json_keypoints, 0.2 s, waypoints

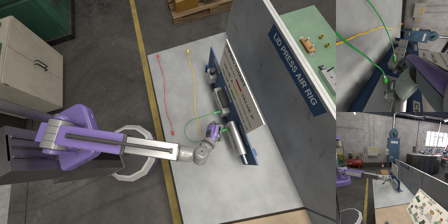R 792 -330 107, 75 -22 -62, 28 96 0, 10, tips 18 26 104, 17 69 105, 7 34 80, -8 29 70, -18 30 63. Base. Camera 585 -406 980, 0 34 -94, 88 -44 -16
{"arm": {"points": [701.1, -304.3, 180.8, 787.5, -345.0, 106.6, 795.8, -316.0, 106.5], "thumb": [18.3, 26.3, 104.4], "index": [17.4, 69.0, 105.0], "middle": [6.6, 33.8, 80.1], "ring": [-7.8, 29.5, 70.3], "little": [-17.6, 30.1, 63.2]}, "base": [0.0, 0.0, 0.000]}

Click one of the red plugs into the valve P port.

{"arm": {"points": [668.2, -295.8, 202.0, 754.7, -336.2, 127.8, 762.9, -307.6, 127.8], "thumb": [17.7, 26.5, 104.1], "index": [17.3, 69.1, 104.4], "middle": [6.1, 34.7, 83.5], "ring": [-8.9, 30.7, 76.7], "little": [-17.4, 31.5, 65.5]}, "base": [0.1, 0.0, 0.000]}
